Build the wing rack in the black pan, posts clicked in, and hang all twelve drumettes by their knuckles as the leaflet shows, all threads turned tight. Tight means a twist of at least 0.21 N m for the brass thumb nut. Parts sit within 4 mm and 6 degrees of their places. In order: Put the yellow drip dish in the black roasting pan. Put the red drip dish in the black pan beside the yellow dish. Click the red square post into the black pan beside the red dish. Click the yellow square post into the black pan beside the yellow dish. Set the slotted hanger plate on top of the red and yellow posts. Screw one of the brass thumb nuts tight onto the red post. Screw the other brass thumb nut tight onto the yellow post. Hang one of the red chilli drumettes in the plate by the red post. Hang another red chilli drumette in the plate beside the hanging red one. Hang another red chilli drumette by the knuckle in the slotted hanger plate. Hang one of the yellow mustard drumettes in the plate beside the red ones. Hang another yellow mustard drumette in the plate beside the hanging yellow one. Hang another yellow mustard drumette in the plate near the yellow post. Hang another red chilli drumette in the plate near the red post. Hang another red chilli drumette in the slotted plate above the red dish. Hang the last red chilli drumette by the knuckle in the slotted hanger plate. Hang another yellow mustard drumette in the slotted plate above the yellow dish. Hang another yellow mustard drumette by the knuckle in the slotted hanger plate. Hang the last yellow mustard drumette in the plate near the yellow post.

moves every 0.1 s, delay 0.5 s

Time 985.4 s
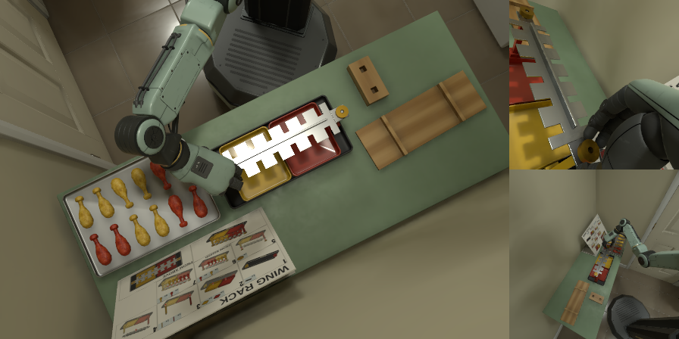C583 R478756278500600500592500462031t520531649i531581650m508581650r486548580e482708365

R499500499501501500500t500503500i500498500m500497500
R499501499501502500500t500506500i500495500m500494500
R500501500500504500500t500506500i500495500m500494500
R500500501500507500500t500506500i500500499m500494500
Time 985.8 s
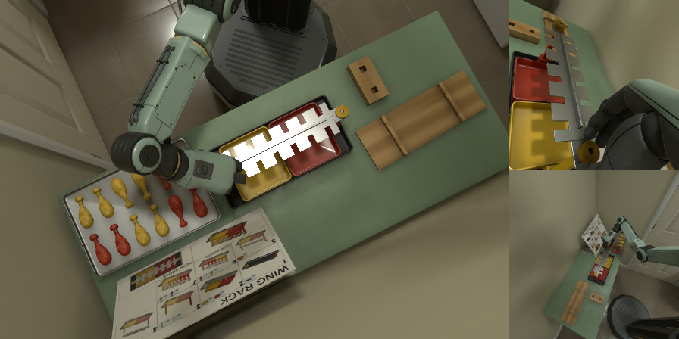C583 R479756278500600500598500480031t520531649i531581650m508581650r486548580e480703358

R499500501500515500500t500504499i500498499m500498499
R499501501500524500500t501508498i499496499m500497498r500501498
R500500501500533500500t502510497i499494499m500495497r500500496
R501500501500538501500i499494499
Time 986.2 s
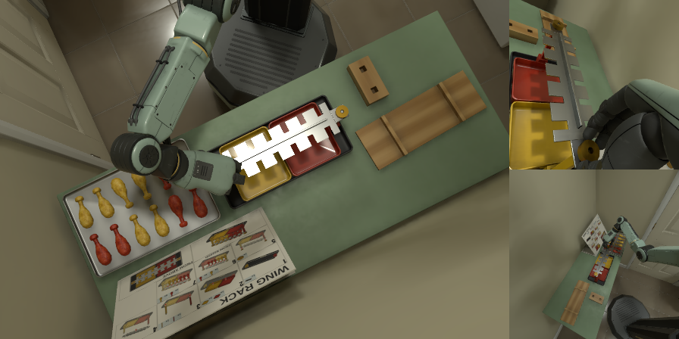C583 R478756277500600500598500478025t520535649i531579650m508578651r486548580e480703358

R501500501499539501500r500500497
R501500501499539500500r500500497
R501500501499538500500t503510497r500500497
R501500500500536501500r500501497
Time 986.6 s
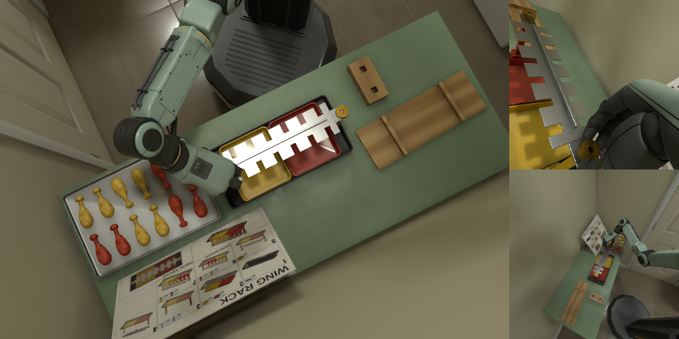C583 R478756278500600501588500452022t519536649i531578650m508577650r486549578e482708364

R501500500500534501500r500501497
R501500500500532501500
R501500500500532501500r500501497
R501500500500532501500
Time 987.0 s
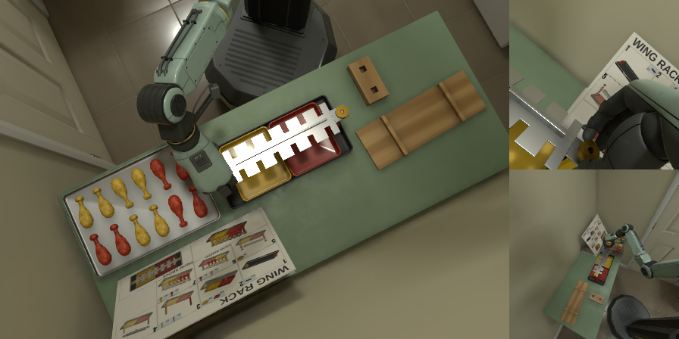C583 R478756278500600501545500411022t519536649i531578650m509577650r486548574e489717379

R501500499500532501500
R501500499500532501500r500502498
R501500499500532501500
R501500499500533501500
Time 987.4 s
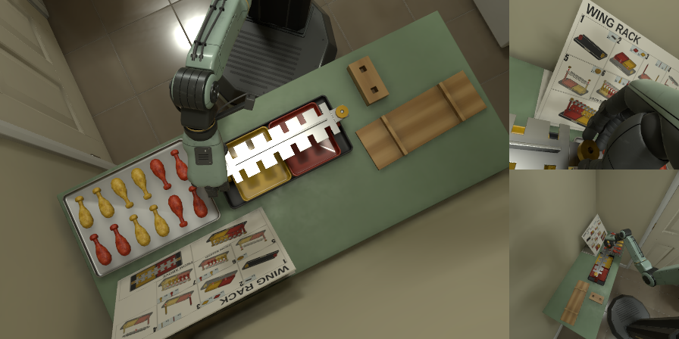C583 R479756278500600501495501400022t519536649i531578650m509576650r486549571e496721388

R501500499501535501500
R501500499501536500500
R500500499501538500500
R500500499501538501500
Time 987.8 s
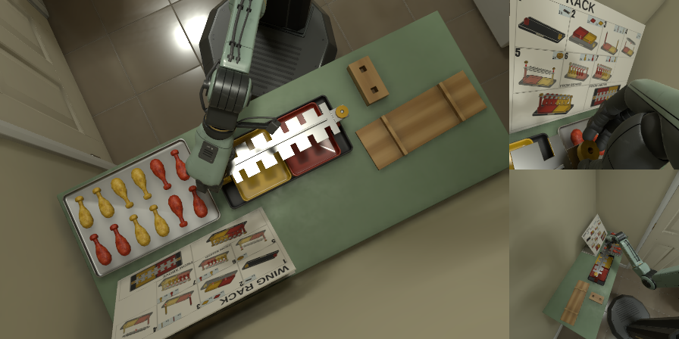C583 R479756278500600500449500414022t519536649i531577650m508576650r486551568e500721389

R501500498501534501500
R500500499501528500500
R500499499501515500500
Rt504511498
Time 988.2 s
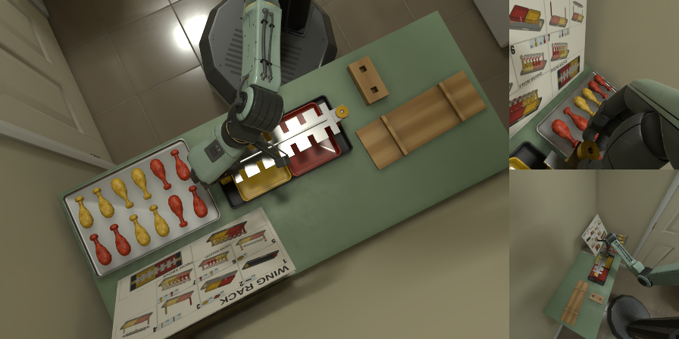C583 R479756278501600499412500452022t519536649i531577650m508576650r486552567e504719382

R500499499501501500500
R500500499501500500500
R500500499
Rt503508498i499497499m500497499
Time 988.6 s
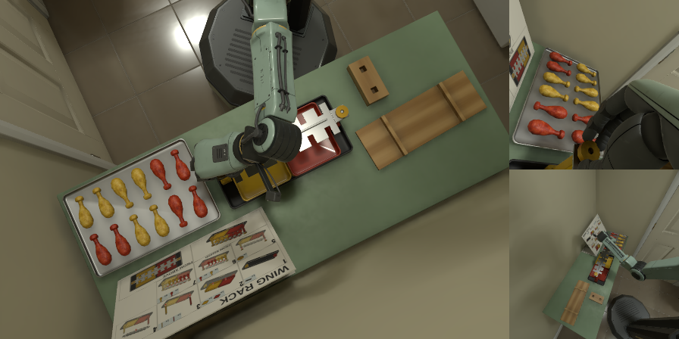C583 R479756278500600499400500497022t519536649i531577650m508576650r486552567e506713369

R499500499501498500500t501502500i500499500m500499500
R499500499501493500500t500499500i500501500m500501500
R500500499500484500500
R500500500500475500500t500500499i500501500m500501500
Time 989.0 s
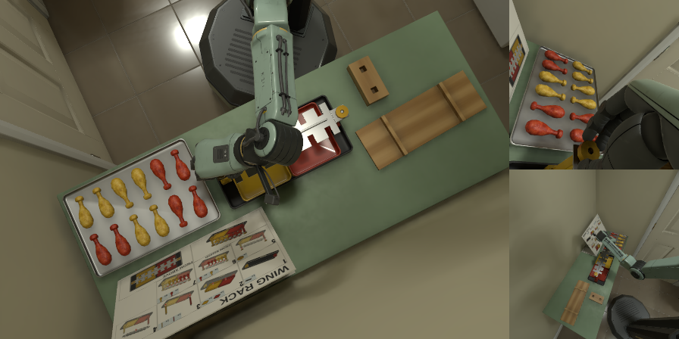C583 R479756278500600500400500499022t519536649i531577650m508576650r486552567e506713368

R500500501500467500500t500500499i500501500m500501500
R500500501500462500500t500497500i500503500m500503500
R499500501500462500500m500504499
R499500501500464499500m500502500r500499502
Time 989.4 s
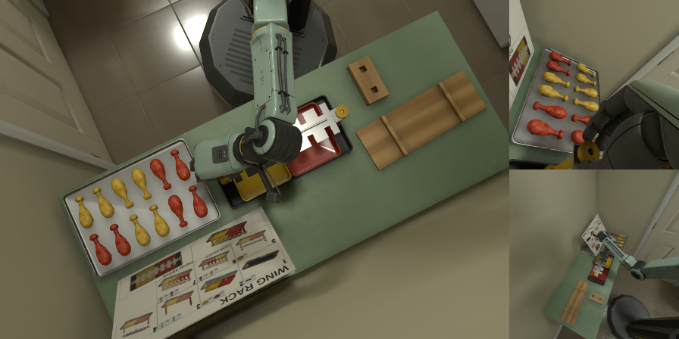C583 R479756278500600500400500491025t519534649i531578650m508577650r486552567e506713369

R499501500500466499500r500498506
R500501500500467500500t500501500
R500500500499468500500r500499506
R499500500499468499500r500499506
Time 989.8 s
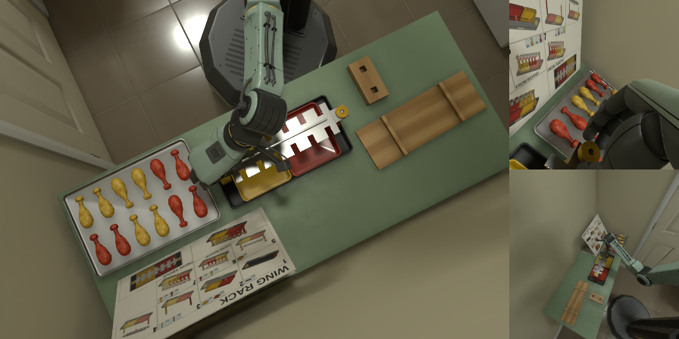C583 R479756278499600501418500443029t519532649i531580650m508579650r486552567e504718380

R499500501500468499500r500499506
R499500500500468499500r500499504
R499501500500468500500
R499501500500467500500
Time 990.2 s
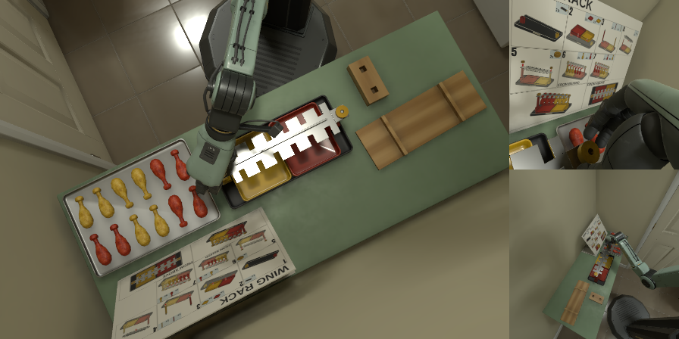C583 R479756278499600501457500410031t519531649i531581650m508581650r486550573e501721388

R500500500501466499500
R500500499501465499500
R499500499500463499500
R499500500500461500500
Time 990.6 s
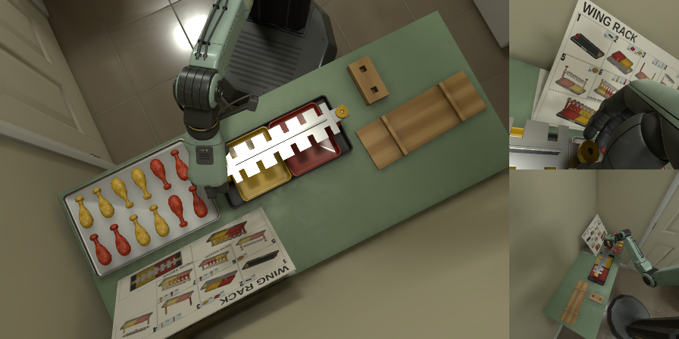C583 R479756278499600500504500400030t519532649i531581650m508581650r486549579e497721388

R500500500501460500500
R500500499501461500500
R500499499501465499500
R500499500501472500500
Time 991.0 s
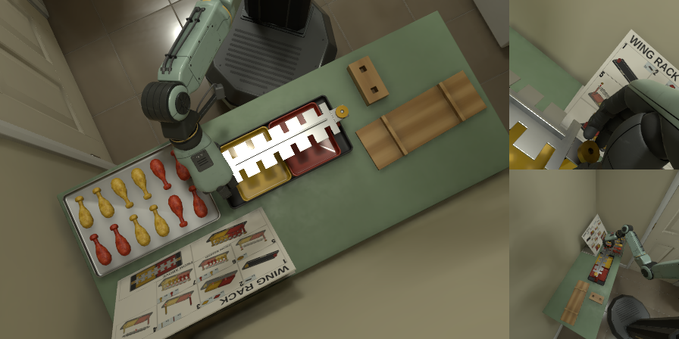C583 R479756278499600500554500416030t519532649i531581650m508581650r486548579e490717380

R500499500501484500500
hold
hold
R500500501500500500500
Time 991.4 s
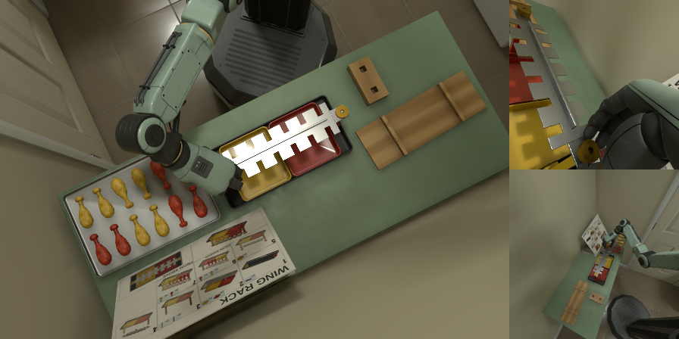C583 R478756277499600499592500460030t519532649i531581650m508581650r486548579e483709366

hold
hold
Rt500503500i500498500m500498500
R500500500500501500500t500506500i500495500m500494500
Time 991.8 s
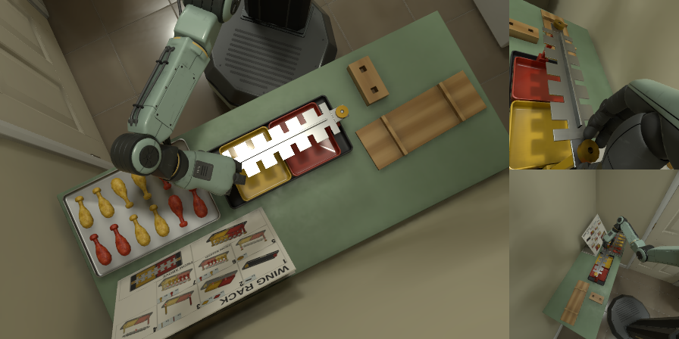C583 R478756277500600500598500480030t519532649i531581650m508581650r486548579e480703358

R500500500500504500500i500495500
R500500500500508500500t500505500i500499500m500494500
R500500500500516500500t501504499i499498499m500498499
R500500501500524500500t502508498i499496499m499497498r500500498
R500500501500532500500t502511496i499494498m499496497r500500496
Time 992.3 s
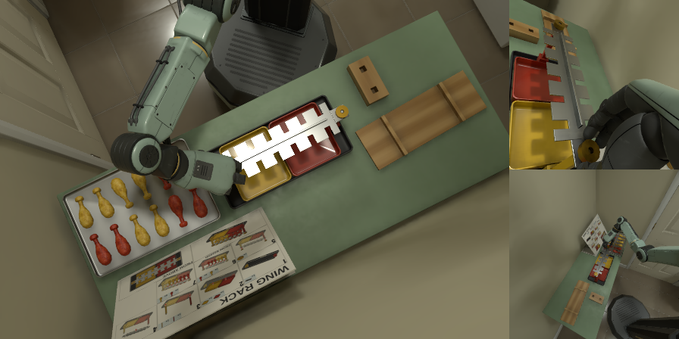C583 R478756277500600500598500480028t519533649i531580650m508580650r486548579e480703358

R500500501500537500500
R501500502500539500500t502511497i499492498m500496499r500500497
R501500501500540501500r500500497
R501500501500538501500r500500497
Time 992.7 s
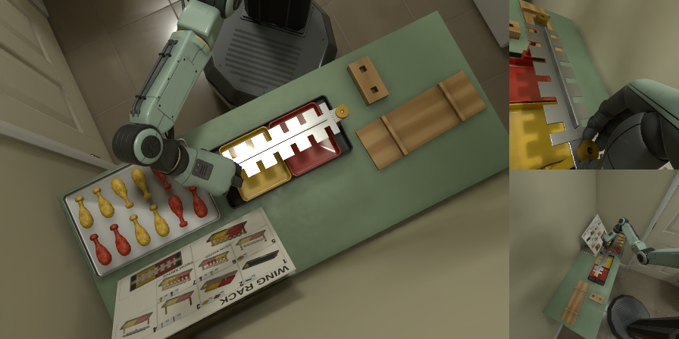C583 R478756277500600500592500462023t518535649i531578650m509576650r486548579e481706362

R501500501499536501500t503511498r500501497
R501500500499534501500r500501497
R502500500500533501500
R502500500500532500500t504511497r500501497
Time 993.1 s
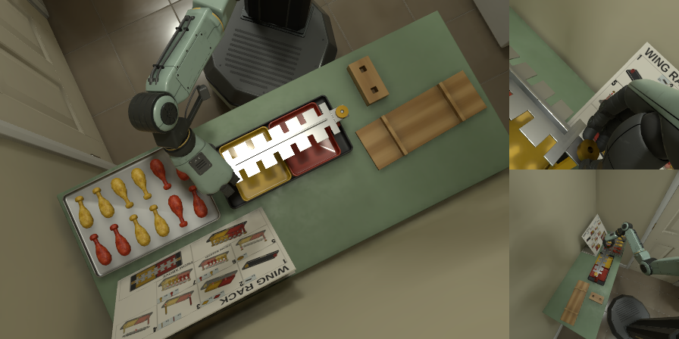C583 R478756278500600501558501419021t518537648i531578650m508575649r486549575e487715375

R501500500500532500500
R501500499500532501500
R502500499500532501500r500502498
R502500499500533501500
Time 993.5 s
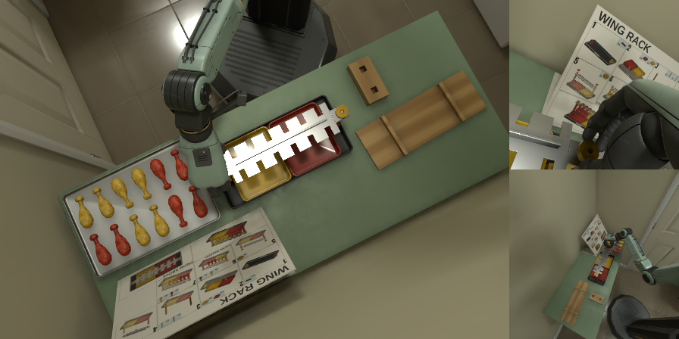C583 R478756278500600501508501400021t518536649i531577650m508575650r486550571e495720386

R502500499500534501500
R502500498500535501500
R501500498501536501500
R501500498501538500500
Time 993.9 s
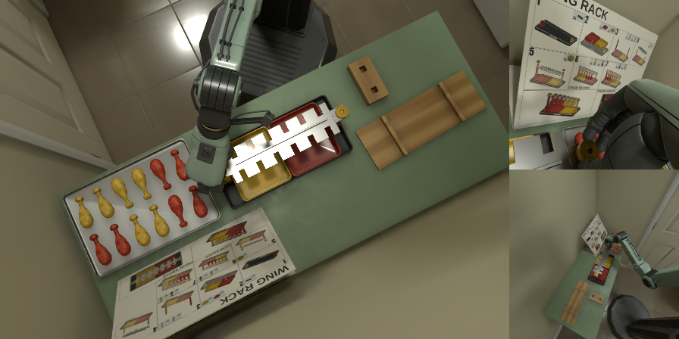C583 R478756278500600501460501408021t518536649i531577650m508575650r486550568e499721389

R501500498501539500500
R501500498501535501500
R501499498501527501500
R500499498500515501500
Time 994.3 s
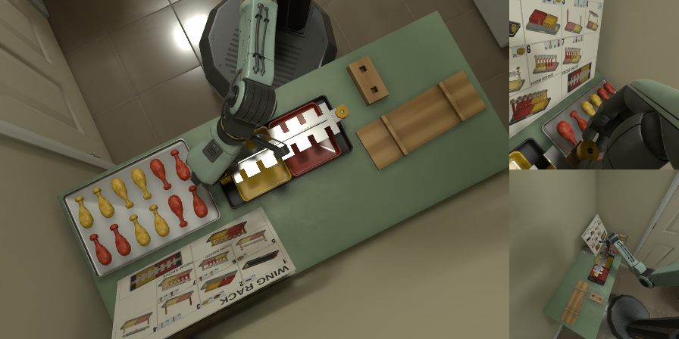C583 R479756278500600500420500440021t518536649i531577650m508574649r486552567e503720385

hold
R500499498
hold
Rt503508498i499496499m500498499
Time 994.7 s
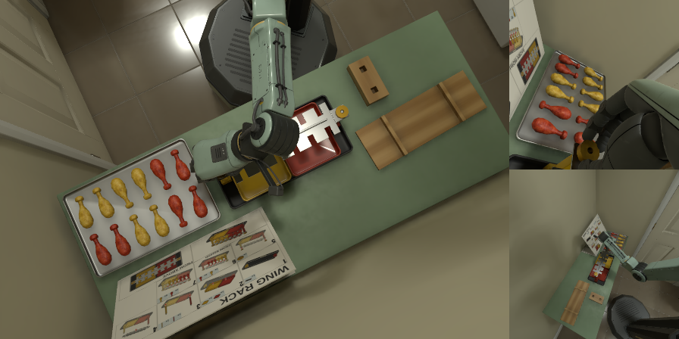C583 R479756278500600500401500490021t518536649i531577650m508574649r486552567e506715371

R500500498501498500500t501502500i500499500m500499500
R500500498501494499500t500499500i500501500m500501500
R500500498500484499500
R500500499500474500500t500499500i500501500m500501500
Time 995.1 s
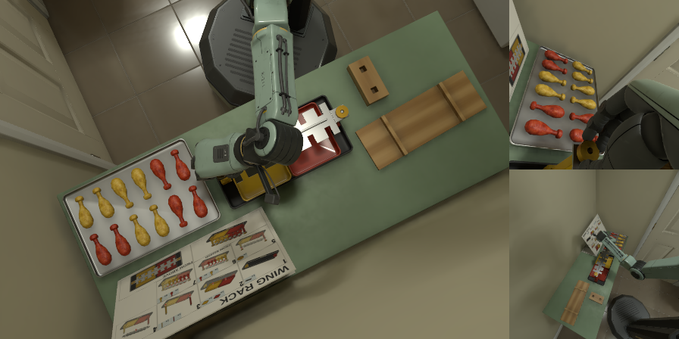C583 R479756278499600500400499498021t518536649i531577650m508574650r486552567e506713368

R500500500500467500500i500501500m500501500
R500500500500463500500t500497500i500503500m500503500
R500500501499462500500i500502500
R500500501499464500500
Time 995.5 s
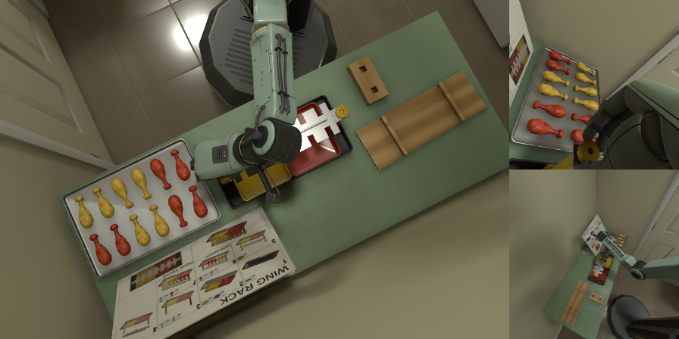C583 R479756278500600501400500491024t517534649i531578650m508576650r486552567e506713368

R499500501500466500500t501500500m500502500r500498505
R499500500500467499500t502501500r500498506
R499500500499468499500r500499506
R499500500499468499500r500499506
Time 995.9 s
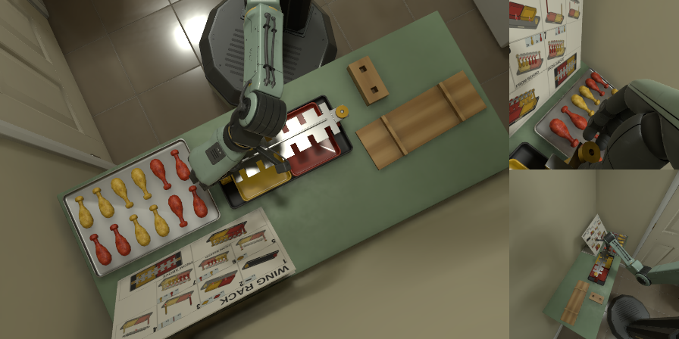C583 R479756278500600501417500444028t517532649i531580650m508579650r486552567e504718380

R499501501500468500500r500499506
R499500500500468500500r500498505
R499500500500468499500
R499500500500467499500
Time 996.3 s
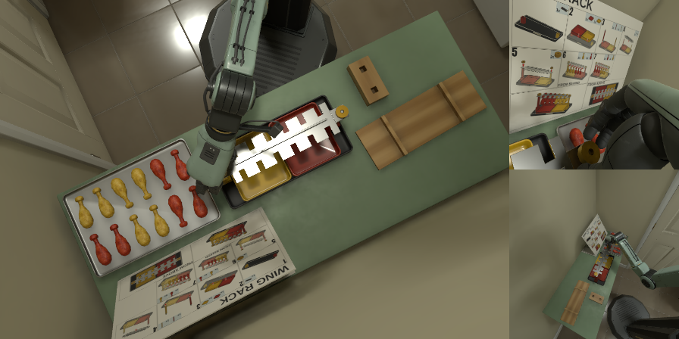C583 R479756278500600501456501410030t519531649i531580650m508581650r486550572e501721388

R499501500501466499500
R500501499501465500500
R500500499501463500500
R499500500501461499500
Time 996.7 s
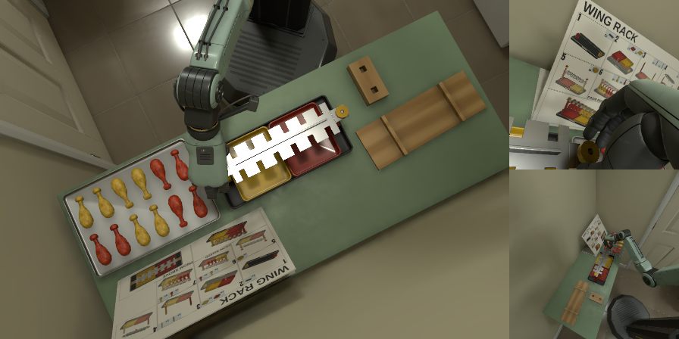C583 R479756278499600500504500400030t519532649i531580650m508581650r486549579e497721388

R499500500501460499500
R499500499501461500500
R500499499501465500500
R500499500501472499500
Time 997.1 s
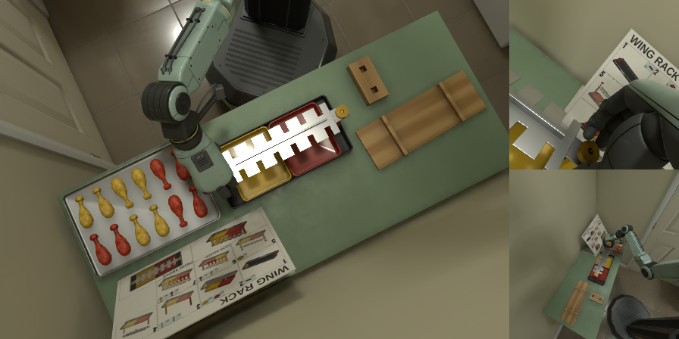C583 R479756278499600500554501416030t519532649i531580650m508581650r486548579e490717380

R500499501500484499500
R500499500500495500500
hold
hold
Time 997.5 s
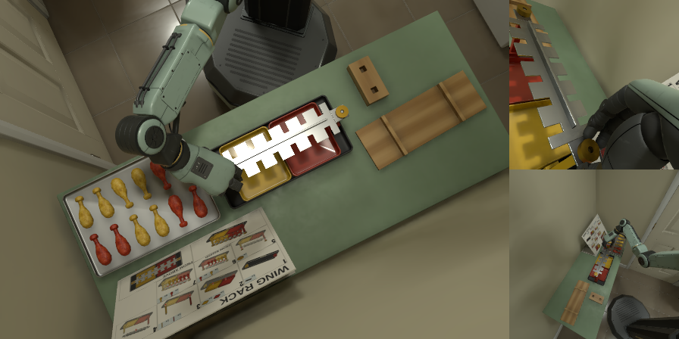C583 R478756277499600500592501460030t519532649i531580650m508581650r486548579e483709365

Rt500503500i500498500m500498500
R501501500500501500500t500506500i500495500m500495500
R501501501500504500500i500494500m500495500
R500500501500508500500t500505500i499500500m500495500
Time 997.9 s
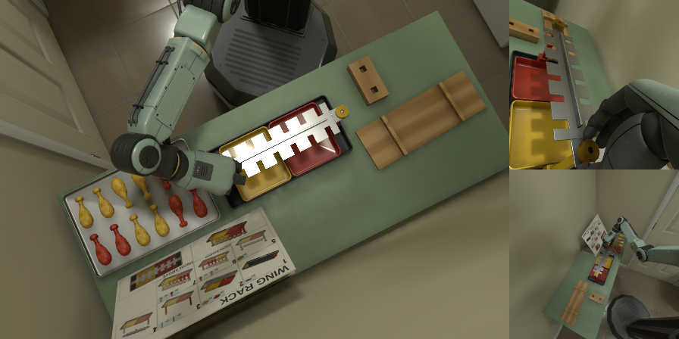C583 R478756277500600500598500480030t519532649i531580650m508581650r486548579e480703358

R500500501500515500500t501500500m500498500
R500500501500524500500t501505499i499496499m500498499
R500500501500532500500t502509498i500492499m500496498r500501497
R500500501500538500500t502512496i500492498m500495497r500500496
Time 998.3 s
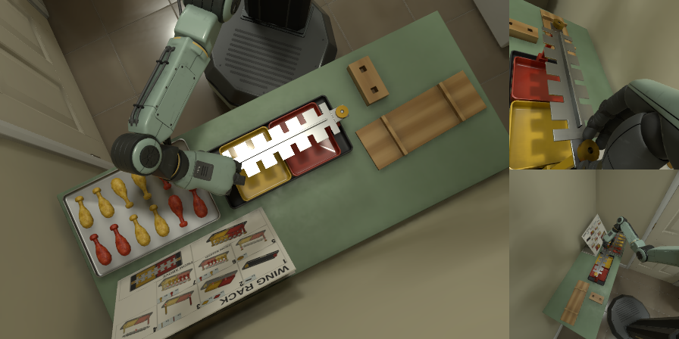C583 R478756277500600500598500478024t519535649i531578650m508578650r486548579e480703358

R500500501500540501500t502512497i499493498m500495498
R501500501500539501500t503511497r500500497
R501500501499538500500r500500497
R501500500499536500500r500500497
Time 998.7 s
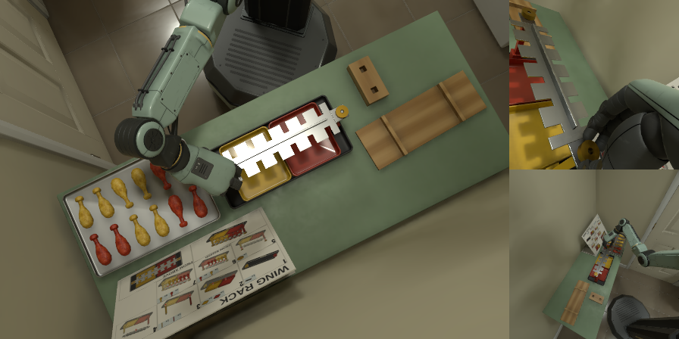C583 R478756278500600501588500452023t518535649i531578650m508576650r486548579e482708364

R501500500500534501500r500501497
R501500500500533501500r500501497
R501500500499532501500
R501500500500532501500m500497499r500501497
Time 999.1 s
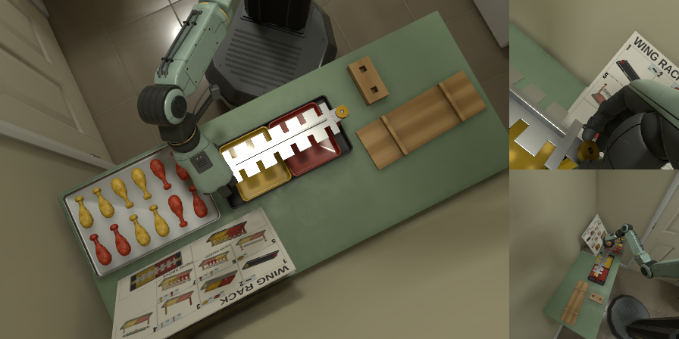C583 R478756278500600501546501411021t518536649i531577650m508575650r486549574e489716378

R501500500500532501500
R502500500500532501500
R502500499500533501500t504511497r500502499
R501500499500534501500
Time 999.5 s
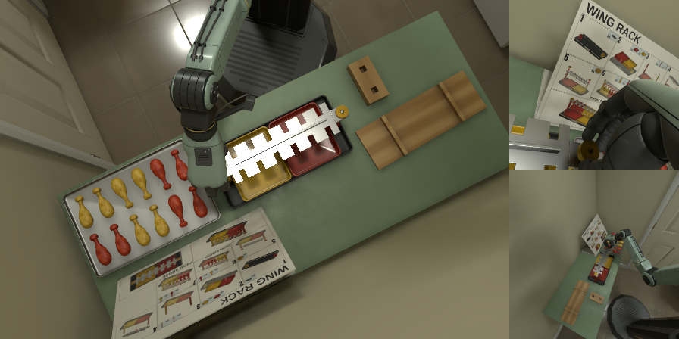C583 R479756278501600501495501400021t518536649i531577650m508575650r486549571e496720387

R501500499501535501500
R501500499501536500500
R501500498501538500500
R501500498501538501500
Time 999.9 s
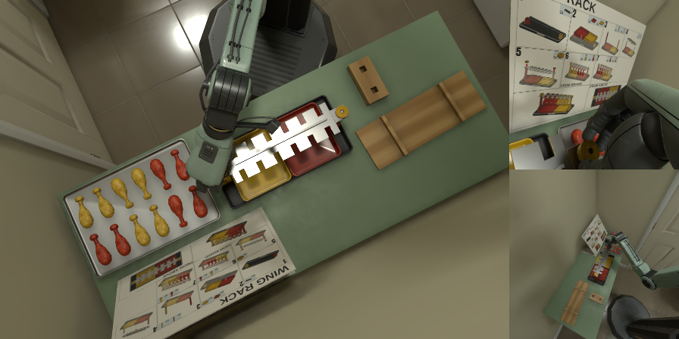C583 R479756278500600500449500414021t518536649i531577650m508575650r486550568e500721389

R501500498501534501500
R501499498501528501500
R501499499501515500500
R500499499500505500500
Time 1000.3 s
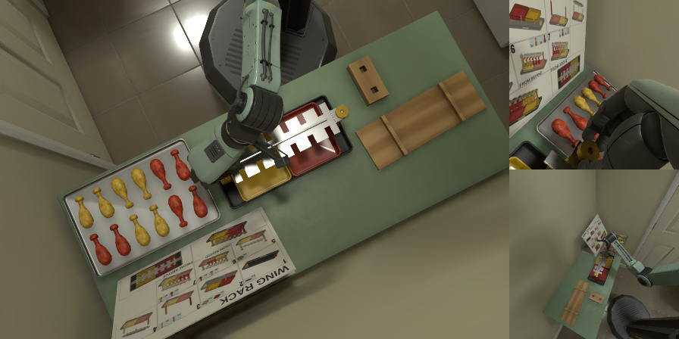C583 R479756278501600500412501452021t519536649i531577650m508575650r486552567e504719382

hold
hold
R500500498501497500500t502508499i499495499m500498499
R500500498501494500500t501502500i500498500m500499500
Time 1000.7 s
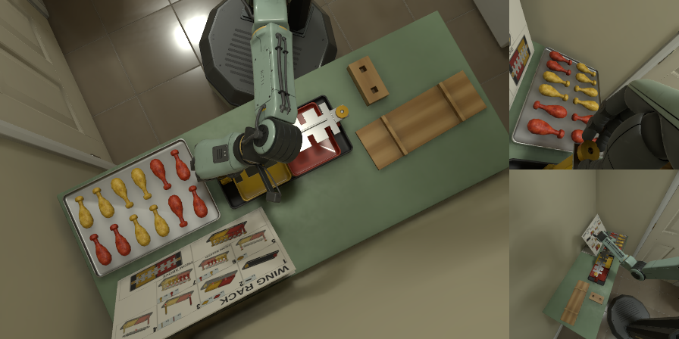C583 R479756278500600500400500497021t518536648i531577650m508575650r486552567e506713369

R500500499500486500500t500499500i500501500m500501500
R500500499500476500500
R500500500500467499500i500501500m500501500
R500500501500462499500t500499500i500502500m500501500
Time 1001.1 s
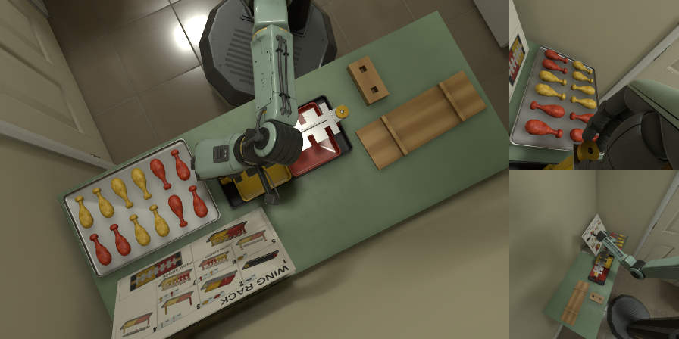C583 R479756278500600500400500498021t518536648i531577650m508575650r486552567e506713368

R499500501500463500500t500497500i500504500m500503500
R499500501499464500500
R500500501499466500500r500499502
R500500500499467500500t501500500r500498506
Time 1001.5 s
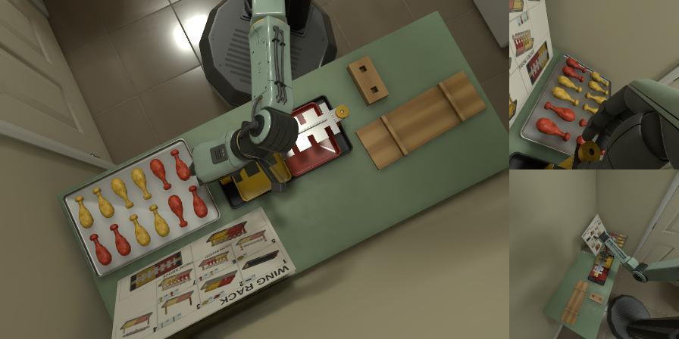C583 R479756277500600501404500471025t518534649i531578650m508577650r486552567e506715373

R499500500500468499500i500499500r500499506
R499501501500468499500r500499507
R499501501500468499500r500499506
R499500500500468499500r500498505
